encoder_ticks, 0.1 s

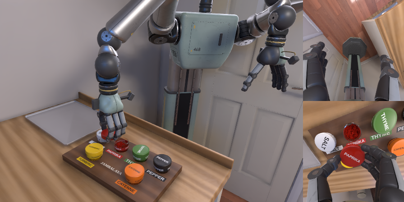R joints 126 5 132 107 39 22 133, 451 -500 117, 1 0 -100, 88 48 1, 55, tips 0 -39 145, 23 26 146, 0 34 146, -23 25 146. L joints 126 19 -109 105 -75 31 -95, 482 57 275, 0 0 -100, 0 -100 0, 126, tips 0 76 145, 23 -74 147, 0 -74 147, -23 -74 147. Torso joints 793. Base. Camera 1079 -522 502, -89 23 -39, 23 97 5
3480,2101,3548,3263,2486,2302,3560,55,0,-39,145,23,26,146,0,34,146,-23,25,146,3486,2259,813,3244,1194,2406,967,126,0,76,145,23,-74,147,0,-74,147,-23,-74,147,793,0,0,2048

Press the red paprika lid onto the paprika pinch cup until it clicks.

3480,2067,3554,3309,2490,2271,3565,40,0,-26,143,23,19,145,0,26,145,-23,18,145,3487,2260,813,3244,1194,2406,967,126,0,76,145,23,-74,147,0,-74,147,-23,-74,147,793,0,0,2048
